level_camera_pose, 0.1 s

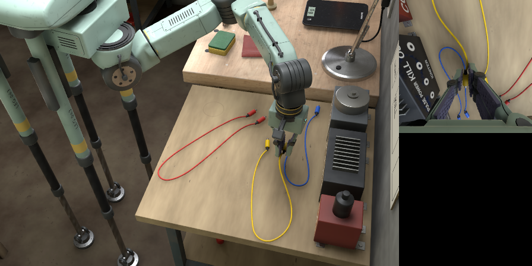R 155 890 748, 0 100 0, -90 0 44, 11. Base. Camera 968, -6 74 68, 100 8 0
R539722437500600500410500544011 B500500500

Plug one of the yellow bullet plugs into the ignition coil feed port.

R538720424500600500433500574000
